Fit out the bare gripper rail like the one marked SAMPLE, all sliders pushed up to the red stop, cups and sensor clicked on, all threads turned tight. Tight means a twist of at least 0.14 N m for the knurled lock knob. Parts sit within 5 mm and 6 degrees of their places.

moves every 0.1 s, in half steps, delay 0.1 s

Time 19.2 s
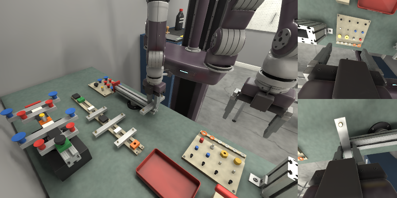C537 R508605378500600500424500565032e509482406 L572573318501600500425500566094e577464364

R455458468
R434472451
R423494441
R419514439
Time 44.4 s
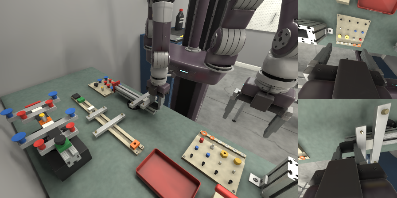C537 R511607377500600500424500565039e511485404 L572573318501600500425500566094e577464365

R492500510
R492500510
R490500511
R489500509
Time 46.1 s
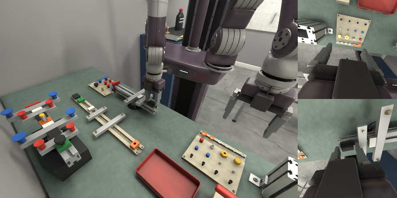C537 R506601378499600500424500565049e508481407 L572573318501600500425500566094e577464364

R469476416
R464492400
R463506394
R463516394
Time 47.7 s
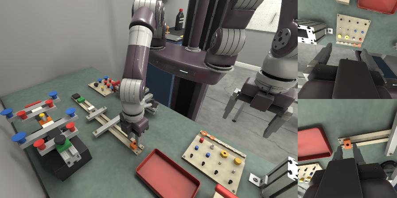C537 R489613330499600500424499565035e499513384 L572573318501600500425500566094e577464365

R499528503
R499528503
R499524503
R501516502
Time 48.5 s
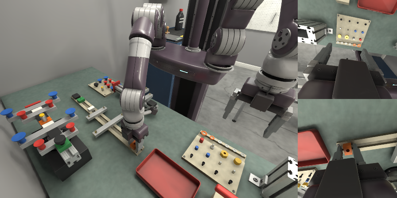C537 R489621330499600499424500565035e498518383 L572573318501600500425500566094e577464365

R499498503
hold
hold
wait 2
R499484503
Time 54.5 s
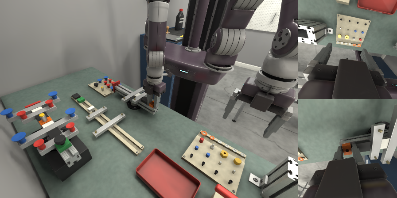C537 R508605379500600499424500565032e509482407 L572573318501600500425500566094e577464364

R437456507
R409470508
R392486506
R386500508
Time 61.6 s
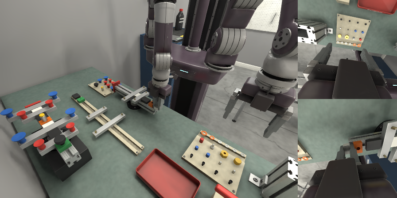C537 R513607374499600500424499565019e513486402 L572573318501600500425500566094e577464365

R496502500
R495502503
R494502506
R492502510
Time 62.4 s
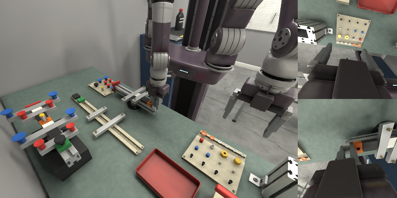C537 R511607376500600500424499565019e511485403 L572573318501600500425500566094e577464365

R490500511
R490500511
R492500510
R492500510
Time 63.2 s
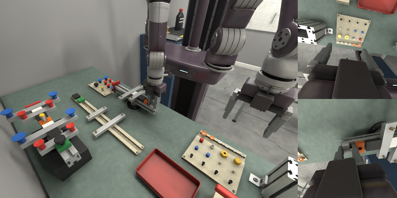C537 R508607378500600500424499565029e509485404 L572573318501600500425500566094e577464365

hold
hold
R499486503
R494470501
R477458493
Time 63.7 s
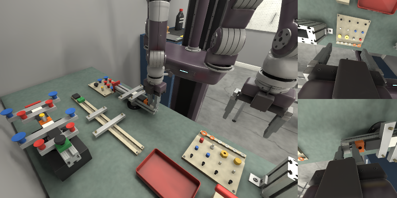C537 R508604378500600500424499565029e509483405 L572573318501600500425500566094e577464365

R455456483500500500506
R432462473
R418472465
R410486463
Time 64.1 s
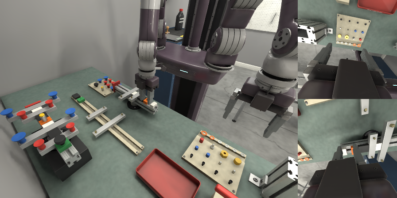C537 R495597373500600500424500565035e501479408 L572573318501600500425500566094e577464365

R407502462
R407516462
R410526463
R414536465
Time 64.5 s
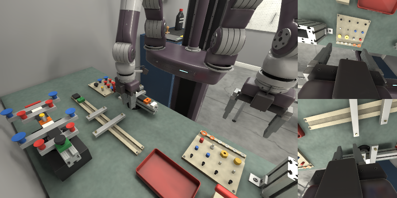C537 R475599364500600501424500565035e490486403 L572573318501600500425500566094e577464365

R419544467
R435546473
R448544480
R467534487
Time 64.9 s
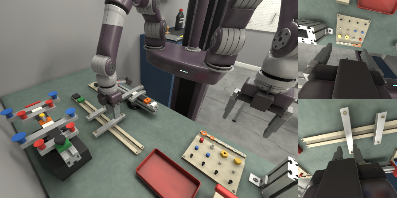C537 R461609358500600501424499565035e481498398 L572573318501600500425500566094e577464365

R483522494
R493510500498498501500
R498502501
hold
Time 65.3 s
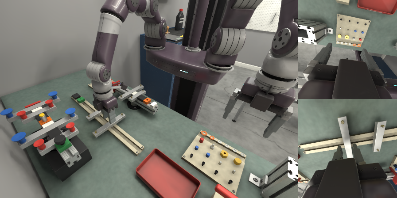C537 R458612357500600501424499564035e479501397 L572573318501600500425500566094e577464365

hold
R499512503
R499524503
R498530501
R498528501
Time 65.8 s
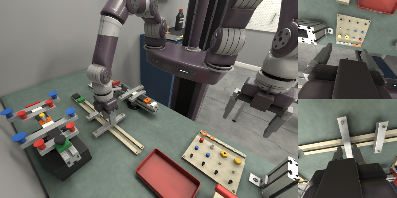C537 R458614357500600501424499564035e479503396 L572573318501600500425500566094e577464365

R499524503
R501516502
R501510502
R501506502
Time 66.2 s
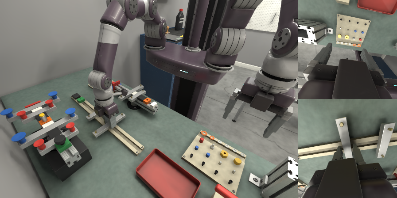C537 R458620357500600501424499564035e478507395 L572573318501600500425500566094e577464365

hold
hold
R499498503498500501465
hold
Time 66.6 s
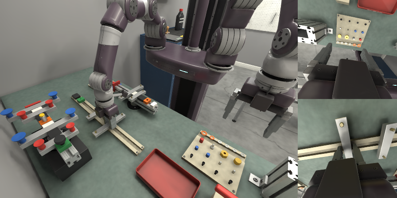C537 R458621357499600500424499564035e478508395 L572573318501600500425500566094e577464365

hold
hold
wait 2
R499484503
R502468503
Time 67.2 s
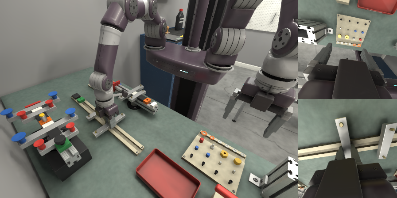C537 R458620357499600500424499564023e478507395 L572573318501600500425500566094e577464365

R519454508
R540448513
R564446518
R582448524
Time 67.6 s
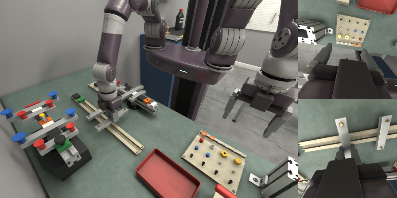C537 R466610359499600499424499565023e484496398 L572573318501600500425500566094e577464365

R592454525
R597460526
R599468529
R601472528
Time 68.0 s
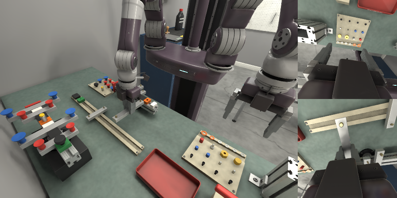C537 R486601364498600499424499565023e497486402 L572573318501600500425500566094e577464365

R601480528
R601490528
R598504528
R590516526
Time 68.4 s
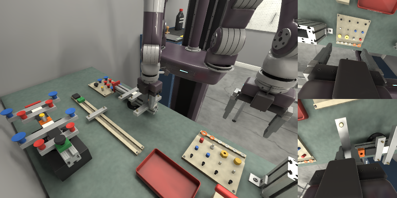C537 R507600369498600499424499565023e509482405 L572573318501600500425500566094e577464365

R565530519
R536536513500502500500
R510528513
R494512513499500498500
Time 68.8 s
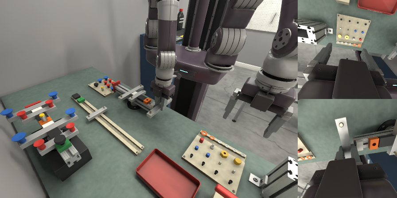C537 R516606372498600500424499565023e515486402 L572573318501600500425500566094e577464365

R492502510
hold
R500498504
hold
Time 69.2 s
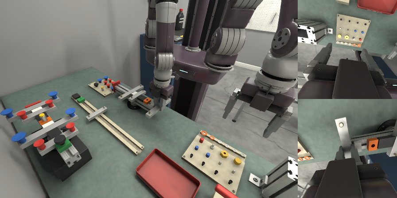C537 R515607373499600499424500565023e514486402 L572573318501600500425500566094e577464365

R499498503
R494496506
R491496508
R493500509
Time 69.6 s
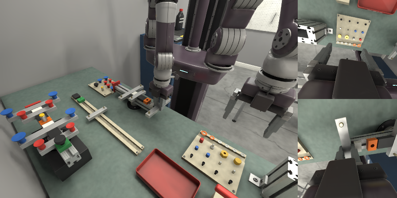C537 R514607373499600499424500565023e513486403 L572573318501600500425500566094e577464365

R497504507
R496504505
R496502505
R497502502
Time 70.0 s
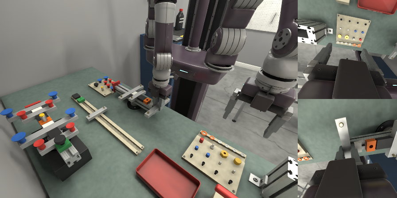C537 R514607374499600500424500565023e513486403 L572573318501600500425500566094e577464365

R497502502
R496502500
hold
R495500503
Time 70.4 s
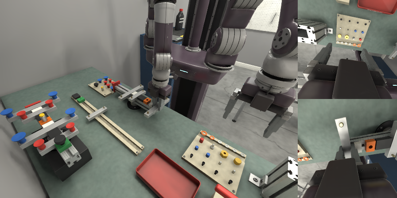C537 R513607374499600500424499565023e513486402 L572573318501600500425500566094e577464365

R495500508
R493500509
R493500511
R492500510
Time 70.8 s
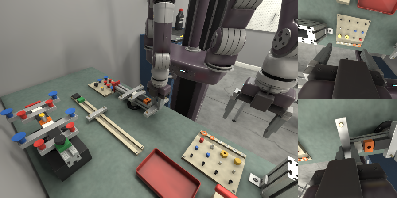C537 R512607375499600500424500565023e512486403 L572573318501600500425500566094e577464365

R492500510
R492500510
R492500510
R492500510
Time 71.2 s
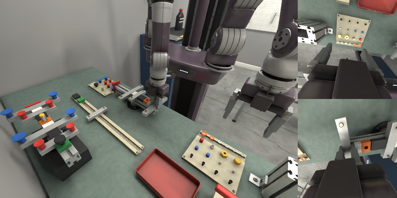C537 R511607376499600500424500565023e511485403 L572573318501600500425500566094e577464365

R492500510
R492500510
R492500510
R492500510
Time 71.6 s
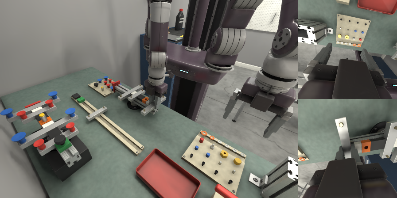C537 R509607378499600500424500565023e510485404 L572573318501600500425500566094e577464365

R492500510500500500510
R493500509500500500509
hold
hold
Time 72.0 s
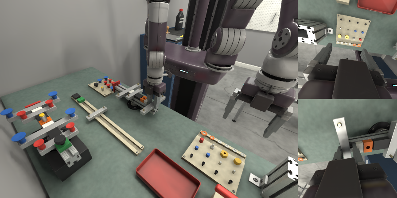C537 R508607379499600500424500565032e509485404 L572573318501600500425500566094e577464365

hold
hold
R498482504
R493466504
R469456511
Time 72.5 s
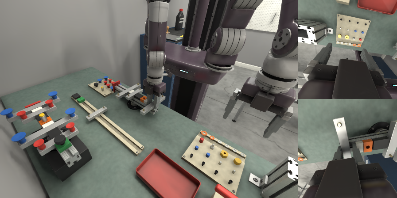C537 R508605379499600500424500565032e509482406 L572573318501600500425500566094e577464365

R440454520500500500516
R413464526
R399478530
R391488532
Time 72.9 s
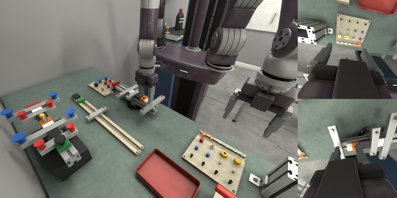C537 R494597383500600499424500565048e499476414 L572573318501600500425500566094e577464365

R389494533
R388498534
R391502535
R389504533
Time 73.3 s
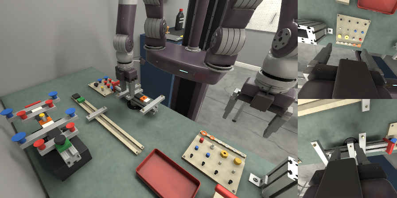C537 R471596390500600499424501565048e485477418 L572573318501600500425500566094e577464365

R391508532
R389510533
R389512533
R391514532
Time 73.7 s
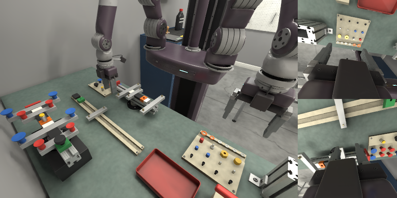C537 R448598397500600500424501565048e471481422 L572573318501600500425500566094e577464365

R391516532501500502500
R391520532
R391524532
R394526533
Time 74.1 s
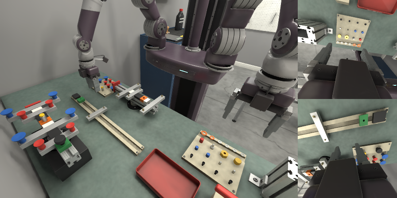C537 R425602403501600500424501565048e458490426 L572573318501600500425500566094e577464365

R396530532
R407532528
R423530523
R446524516
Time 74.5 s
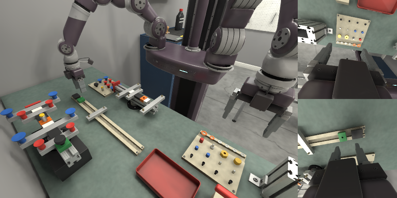C537 R404608410501600500424500565048e447502430 L572573318501600500425500566094e577464365

R467516511
R485506506
R497502502
hold
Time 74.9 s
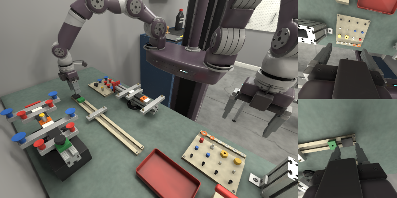C537 R398611412500600500424500565048e444505431 L572573318501600500425500566094e577464365

hold
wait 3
R502498499
hold
hold
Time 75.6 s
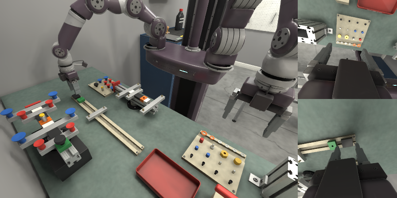C537 R398612411500600500424500565048e444506430 L572573318501600500425500566094e577464365

hold
R502510503
R503522505
R502528503
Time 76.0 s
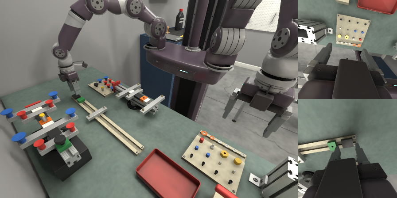C537 R398614412500600500424500565048e444507430 L572573318501600500425500566094e577464365

R501526502
R501524502
R501518502
R502510499
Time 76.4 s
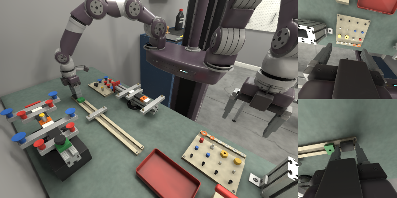C537 R398619412500600500424500565048e443511430 L572573318501600500425500566094e577464365

R502504499
hold
R501498502
R501498502500500500460
R501498502500500500460
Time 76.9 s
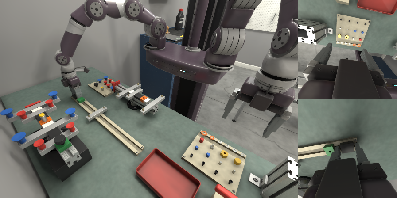C537 R398620412500600500424500565048e442512430 L572573318501600500425500566094e577464365

R501498502500500500460
R501498502500500500490
R501498502500500500490
R503498501500500500490
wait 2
R500498500
hold
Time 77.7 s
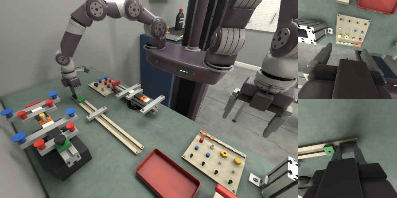C537 R398620412500600501424500565039e442512430 L572573318501600500425500566094e577464365

hold
hold
R501482502
R505466501
